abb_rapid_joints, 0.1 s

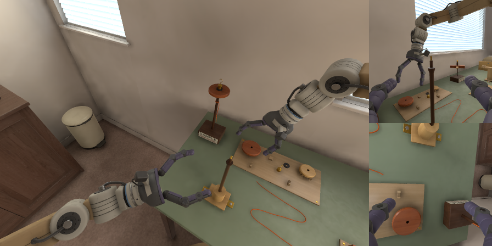R joints 98 62 -114 96 -52 16 77, 411 -338 165, 13 40 -91, 62 69 39, 104, tips 0 -61 146, 0 59 147. L joints 32 26 -75 101 -5 19 126, 298 -93 253, 8 -99 14, -100 -8 0, 102, tips 0 60 146, 0 -59 147. Torso joints 525. Base. Head -12 46. Camera 98 -18 655, 68 -14 -72, -21 -98 0
T_ROB_R: MoveAbsJ [98.1,61.8,-114.0,96.4,-51.9,16.3,77.2], vmax, fine, tool0;
T_ROB_R: g_MoveTo 103.6;
T_ROB_R: Set_thumb [0.0,-60.8,146.2];
T_ROB_R: Set_index [0.0,59.4,146.5];
T_ROB_L: MoveAbsJ [32.0,26.3,-74.5,101.2,-5.4,19.2,126.5], vmax, fine, tool0;
T_ROB_L: g_MoveTo 102.0;
T_ROB_L: Set_thumb [0.0,59.6,146.1];
T_ROB_L: Set_index [0.0,-58.9,146.7];
Set_torso [524.8];
Set_base [0.0,0.0,0.0];
Set_head [-12.0,46.1];

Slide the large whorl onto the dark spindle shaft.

T_ROB_R: MoveAbsJ [99.1,54.6,-120.0,92.6,-51.3,4.9,62.5], vmax, fine, tool0;
T_ROB_R: g_MoveTo 104.5;
T_ROB_R: Set_thumb [0.0,-61.0,146.1];
T_ROB_R: Set_index [0.0,60.0,146.2];
T_ROB_L: MoveAbsJ [32.1,26.5,-74.4,101.7,-5.4,18.9,126.7], vmax, fine, tool0;
T_ROB_L: g_MoveTo 102.3;
T_ROB_L: Set_thumb [0.0,60.0,146.1];
T_ROB_L: Set_index [0.0,-59.1,147.0];
Set_torso [523.0];
Set_base [0.1,0.0,0.0];
